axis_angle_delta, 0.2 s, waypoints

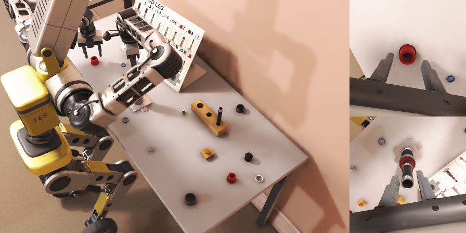R 334 0 230, 0 0 -100, 38 92 0, 34. L 293 334 52, -1 0 -100, 92 -39 -1, 55. Base. Camera -117 -929 1186, 35 51 -78, 82 -57 0

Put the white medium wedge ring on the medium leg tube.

right position: 0.0 -0.1 2.3; rotation: 0.08 -0.09 -0.99 0.3
left position: 0.0 0.0 0.0
